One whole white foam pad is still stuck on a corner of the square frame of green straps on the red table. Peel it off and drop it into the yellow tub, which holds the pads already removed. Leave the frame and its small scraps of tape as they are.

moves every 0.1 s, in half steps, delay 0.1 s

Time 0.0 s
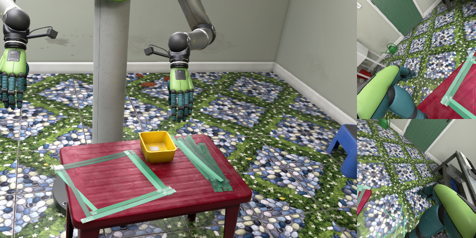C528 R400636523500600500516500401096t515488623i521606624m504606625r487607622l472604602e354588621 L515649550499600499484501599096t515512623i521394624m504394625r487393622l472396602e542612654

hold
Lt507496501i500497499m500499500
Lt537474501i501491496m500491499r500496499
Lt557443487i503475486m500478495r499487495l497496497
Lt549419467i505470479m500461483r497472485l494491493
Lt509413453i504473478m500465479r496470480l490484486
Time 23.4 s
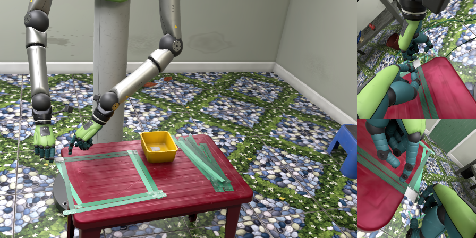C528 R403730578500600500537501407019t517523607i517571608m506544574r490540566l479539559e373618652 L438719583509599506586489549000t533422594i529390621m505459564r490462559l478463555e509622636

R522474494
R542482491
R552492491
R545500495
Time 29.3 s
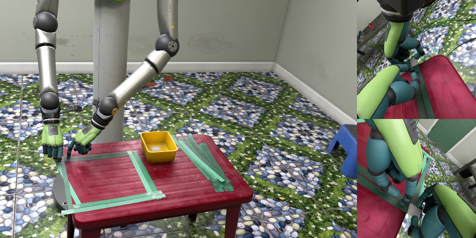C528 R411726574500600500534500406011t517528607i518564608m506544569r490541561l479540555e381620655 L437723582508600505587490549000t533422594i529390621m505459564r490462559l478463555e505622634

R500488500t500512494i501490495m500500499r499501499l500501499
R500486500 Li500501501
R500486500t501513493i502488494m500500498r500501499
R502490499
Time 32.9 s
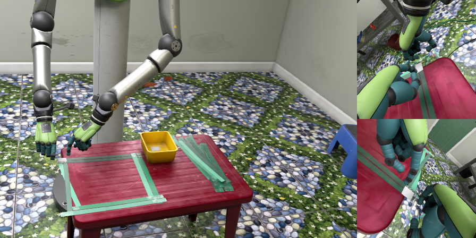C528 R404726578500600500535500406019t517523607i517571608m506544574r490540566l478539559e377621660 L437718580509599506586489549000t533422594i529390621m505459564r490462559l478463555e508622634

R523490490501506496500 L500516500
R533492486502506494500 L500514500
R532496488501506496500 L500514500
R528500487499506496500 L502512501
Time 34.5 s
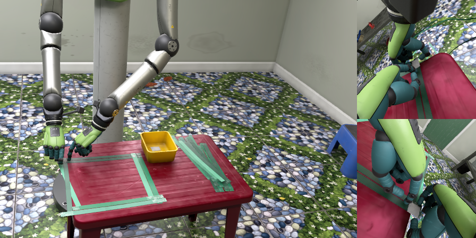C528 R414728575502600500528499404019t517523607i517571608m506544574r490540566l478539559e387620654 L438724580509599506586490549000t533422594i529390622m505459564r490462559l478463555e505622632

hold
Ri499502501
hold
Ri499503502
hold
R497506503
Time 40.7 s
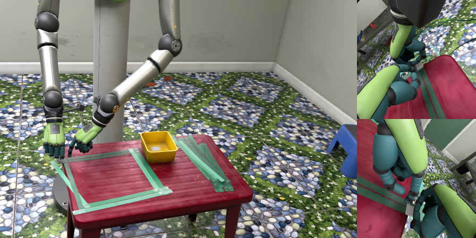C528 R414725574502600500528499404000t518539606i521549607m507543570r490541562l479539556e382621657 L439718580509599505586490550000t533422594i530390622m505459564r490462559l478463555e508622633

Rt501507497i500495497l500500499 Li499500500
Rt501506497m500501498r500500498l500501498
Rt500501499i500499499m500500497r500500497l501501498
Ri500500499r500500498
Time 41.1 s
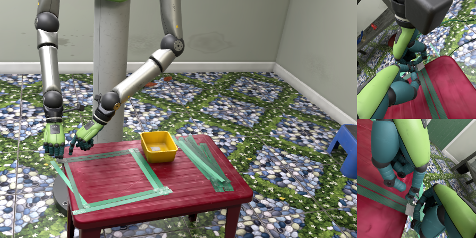C528 R414725574502600500528499404000t517539606i519550607m507544568r490541561l478540555e382621657 L439717580509599505586490550000t533422594i529390622m505459564r490462559l478463555e510621634

R500500500500498500500t500498500i500504500m500499500r499500500 L492502506
R500500500500496500500t500491502i498513502m500499503r500500502l500499502 L484508512
R498500499499494502500t500486500i498519501m500498504l501498503 L487512511
R498500499499494502500t500486500i498517500m500501506r500498504l501498503 L495514505
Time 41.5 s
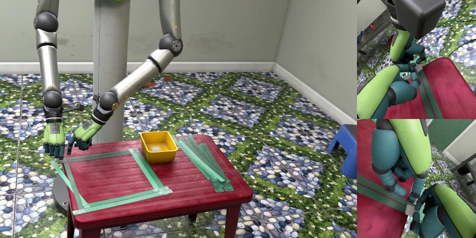C528 R414725574502600500530499404002t517534607i518559608m507543569r490541561l479540555e382620656 L437718581509599506586490550000t533422594i529390622m505459564r490462559l478463555e509622635

R498500499500494500500l500499502 L500516500
R498500499498496499500r500499503 L500516500
R498500499498496499500t500499500i499500500l500500501 L500514500
R500500500500494500500i500499500 L500512500
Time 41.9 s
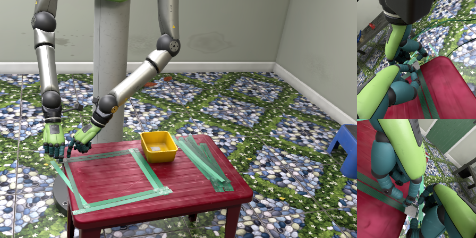C528 R413725574501600499533499406020t517522606i517572607m507544574r490539565l479538558e380620655 L437721582509599506586490550000t533422594i529390622m505459564r490462559l478463555e506622634

R498500499500494500500r500501501l500501501 L502514501
R500500500500494500500 L502514501
R500500500500494500500l500501501 L501512502
R498500499499494502500 L503512503
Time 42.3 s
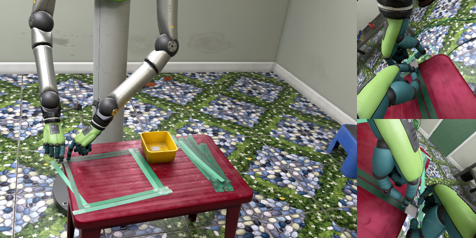C528 R413725574501600499538499407020t517522606i517571607m507544574r490540566l479539559e378619653 L437724582508600505586490550000t533422594i529389621m505459564r490462559l478463555e505622633

L505512503
hold
L505510503
hold
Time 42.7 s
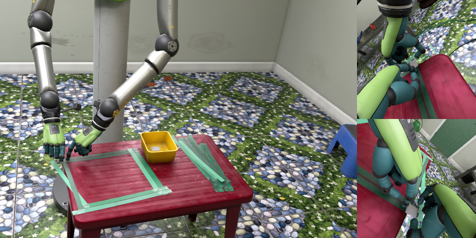C528 R413725574500600499540499408020t517522606i517571607m507544574r490540566l479539560e377619652 L437724582507600505586492550000t533422594i529387620m505459564r490462559l478463555e505622633

Li500505501
R502508499
R499516496502498501500
R497516497
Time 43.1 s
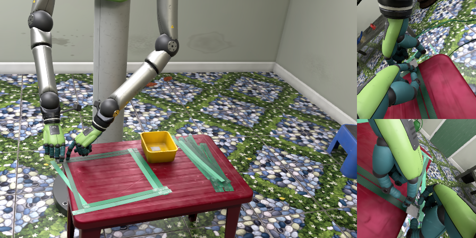C528 R413726574500600499540499408020t517522606i517571607m507544574r490540566l479539560e378618651 L437725582507600505586492550000t533422594i529387619m505459564r490462559l478463555e505622633

R497512497502500501500
R502512501 Li499505502
R501512498
R498508499 Li499506503
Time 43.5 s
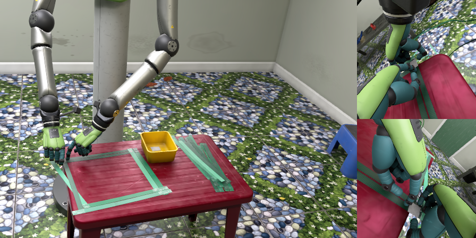C528 R413728573500600500540500408019t517522606i517570606m507544574r490540566l479539560e381615645 L437724582507600505586492550000t533422594i529387619m505459564r490462559l478463555e505622633

Ri499502502
Ri499503503 Li499507503
Ri499504503 Li499509504
Rt500501500i499502503 Li499510504
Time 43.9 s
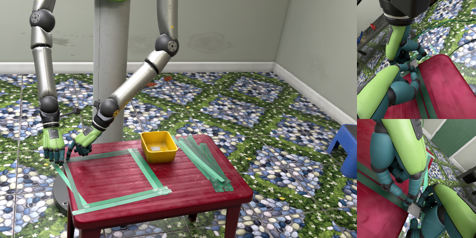C528 R413729573500600499540499408019t517522606i517569606m507544574r490540566l479539560e382614642 L437724582506600505586492550000t533422594i529387620m505459564r490462559l478463555e505622633

Rt500505500i500497502
Li498510503
Rt500504500i500497502
Rt500503500i500497502
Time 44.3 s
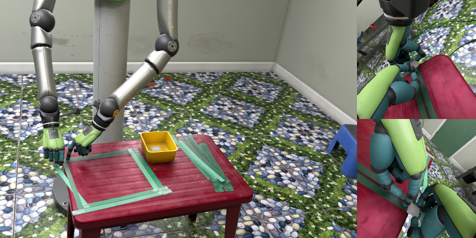C528 R413729573500600499540499408013t517527606i518566606m507544574r490540566l479539560e382614642 L437724581506600504586492550000t533422594i529389621m505459564r490462559l478463555e505622633

Rt500498500i500497501 Li499510503
Rt500498500i500501501
Rt500501499i500499500l500500499
Rt500505499i500497500m500500497r500500497l500500497
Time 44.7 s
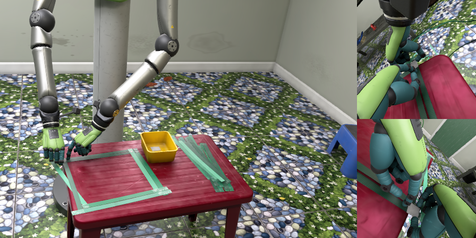C528 R413729573500600499540499408013t517526606i518564606m507544574r490540566l479539560e382614642 L437724581506600504586493550000t533422594i529390621m505459564r490462559l478463555e505622633

Rt500505498i500496499l501500497
Rt501505498i501495499m500500497r500500497
Rm500500497r500500497l501501498
Rt500503500i500496500m500500497l500500498 Li498509503
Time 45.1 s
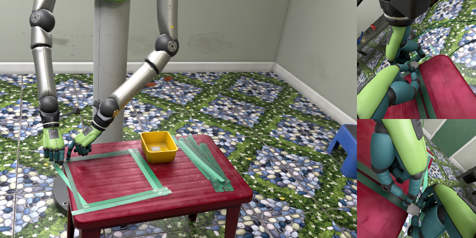C528 R413729573500600499540499408011t517528606i518565606m507544571r490540563l479539557e382614642 L437724581506600504586493550000t533422594i529390621m505459564r490462559l478463555e505622633

Rt500502500m500500497r500500497l500500498
Rm500500497r500501498l500501498
Rm499500500r500501500l500501500
Rt500502499m500500502l500500501
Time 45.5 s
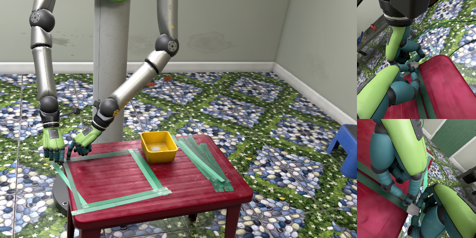C528 R413729573500600499540499409011t517528606i518565607m507544567r490541560l479540554e382614642 L437724581506600504586493550000t533422594i528390621m505459564r490462559l478463555e505622633

Rr499500502l500499502
R498504506m500500502
Li499509503
R499502504
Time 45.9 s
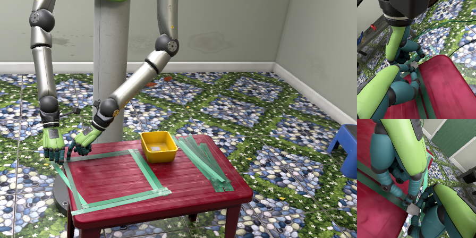C528 R413728573500600500540500409011t517528606i518565607m506544569r490541562l478540556e382614642 L437724581506600504586493550000t533422594i528391622m505459564r490462559l478463555e505622633

R499500502
R499498502
R502494501t500503498i501495498r500500501l501500501
R501492498t500505498i501493497 Li499508502
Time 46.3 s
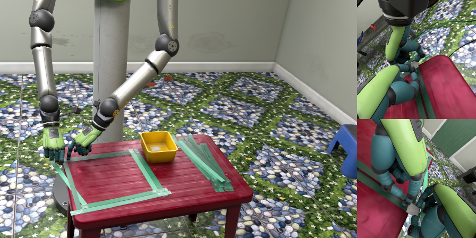C528 R413728573500600500540500408011t518528607i518564608m506544570r490541562l478540556e381615644 L437724581506600504586493550000t533422594i529391622m505459564r490462559l478463555e505622633

R501490498t500506498i501492497
R501490496t500507497r500500499l500500499 Li499507502
R501492496
Rt500508496i502492496m500500499 Li498506502
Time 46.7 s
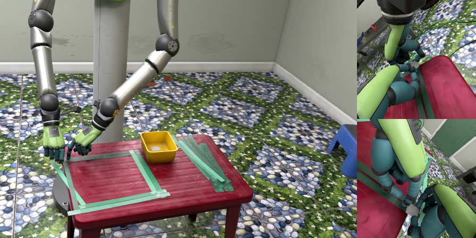C528 R413727573500600500540500408011t518528608i518563608m506544570r490540562l479540556e380616646 L437724581505600504586493550000t533422594i529392622m505459564r490462559l478463555e505622633

hold
R501496498
Li498506502
Li498505502
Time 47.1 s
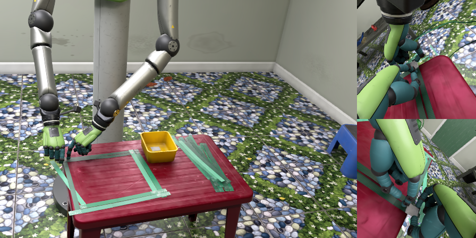C528 R413727573500600500540500408011t518528608i518563608m506544569r490540562l478540556e380616647 L437724581505600504586493550000t533422594i529391622m505459564r490462559l478463555e506622633

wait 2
R501494498 L507516504
hold
R501494498t501508496i500496499r500501499 L507518506i499504502
R497500503t501505498
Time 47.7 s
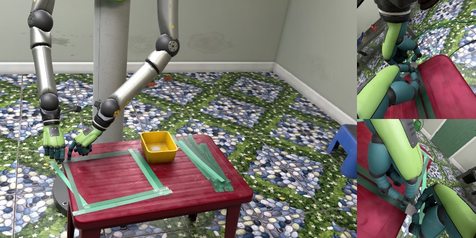C528 R413726572500600500540499408001t518534605i519556605m506544569r490540562l478540556e379617647 L437724582505600504586493550000t533422594i528392622m505459564r490462559l478463555e506622633

R499498502t500495502i499503503m500500506r500500505l500499504 Li500503501
Rt499499503i499499503r500499505
Rt499501502i500498502m500500504
Rt500503501i501496501 Li500502501
